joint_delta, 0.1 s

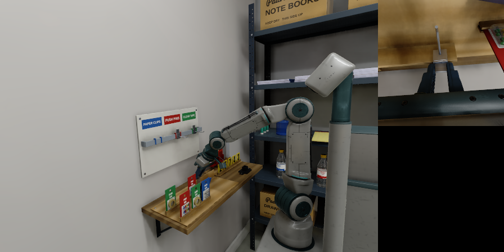R joints -45 -8 -29 125 -24 35 36, 484 63 64, 52 -3 -86, 7 100 0, 19. Torso joints 259. Camera -53 885 470, 57 -81 -15, -82 -57 -5

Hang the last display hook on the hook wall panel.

R499489504482504528493495
